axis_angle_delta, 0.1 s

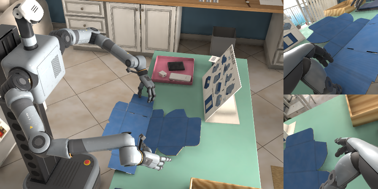R 689 -197 899, -20 84 -50, 86 -9 -49, 96, tips 17 -11 122, 32 135 106, 6 104 125, -20 126 112. L 542 255 819, -10 -35 -93, -89 46 -8, 60, tips 17 -10 124, 27 -87 125, 6 -87 125, -13 -40 66. Base. Camera 881 -1078 1985, -20 74 -64, 97 24 -2

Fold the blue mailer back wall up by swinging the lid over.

right position: 4.4 1.6 -1.6; rotation: 0.53 0.55 -0.64 15.6; thumb: 0.0 0.0 0.0; index: 0.0 0.2 -0.3; middle: 0.0 0.0 0.0; ring: 0.0 0.4 -0.2
left position: 0.2 0.0 -1.7; rotation: 0.40 -0.60 0.69 0.2; gripper: 7.0; thumb: 0.0 0.7 0.0; index: 0.0 -0.3 0.0; middle: 0.0 -0.3 0.0; ring: 0.0 0.0 0.1
base: 0.0 0.0 0.0
